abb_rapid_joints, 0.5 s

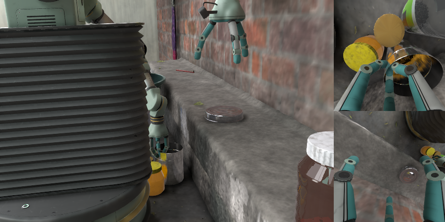R joints 91 36 -88 101 -126 113 118, 499 -166 639, 0 0 -100, 0 100 0, 142, tips 0 -82 147, 71 41 147, -71 41 147. L joints 45 37 -113 70 68 -40 -23, 350 300 157, 0 -1 -100, 3 100 -1, 0, tips 0 5 146, 8 -6 147, -6 -3 146. Torso joints 23. Camera 205 -1018 742, 14 95 -28, 99 -15 -4
T_ROB_R: MoveAbsJ [90.9,35.9,-87.8,101.3,-126.0,113.1,118.4], vmax, fine, tool0;
T_ROB_R: g_MoveTo 142.1;
T_ROB_R: Set_thumb [0.0,-81.8,146.7];
T_ROB_R: Set_index [70.7,40.8,146.7];
T_ROB_R: Set_middle [-70.7,40.8,146.7];
T_ROB_L: MoveAbsJ [45.0,36.7,-113.1,70.2,67.9,-40.1,-22.6], vmax, fine, tool0;
T_ROB_L: g_MoveTo 0.0;
T_ROB_L: Set_thumb [0.0,5.0,146.4];
T_ROB_L: Set_index [7.9,-6.3,146.6];
T_ROB_L: Set_middle [-5.7,-3.2,145.7];
Set_torso [23.4];

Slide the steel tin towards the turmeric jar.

T_ROB_L: MoveAbsJ [45.0,36.8,-113.1,70.3,67.7,-40.2,-22.3], vmax, fine, tool0;
T_ROB_L: g_MoveTo 3.1;
T_ROB_L: Set_thumb [0.0,8.0,146.7];
T_ROB_L: Set_index [10.8,-7.8,147.2];
T_ROB_L: Set_middle [-8.3,-4.4,146.0];
